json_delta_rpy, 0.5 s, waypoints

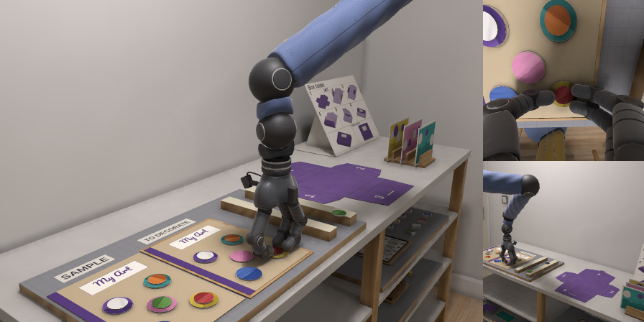R 505 -609 28, -2 -2 -100, -63 -78 3, 24, tips 0 -25 159, 15 22 160, -15 21 160. Base. Camera 544 316 495, 4 -96 -28, -100 -4 0

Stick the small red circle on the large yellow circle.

{"arm": {"position": {"x": 0.2, "y": -0.1, "z": -0.4}, "grip": 0.20, "thumb": {"thumb_x": 0.0, "thumb_y": -3.1, "thumb_z": 0.1}, "index": {"index_x": 0.0, "index_y": 3.6, "index_z": 0.0}, "middle": {"middle_x": 0.0, "middle_y": 3.8, "middle_z": 0.0}}}
